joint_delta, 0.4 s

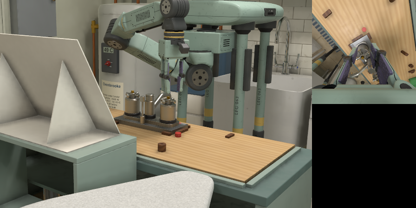R joints 42 115 -65 107 -58 103 16, 602 140 166, 0 0 -100, 86 -50 0, 36. Torso joints 574. Camera 1732 893 412, -79 -57 -22, -59 81 2

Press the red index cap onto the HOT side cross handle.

R434459461486441493353500
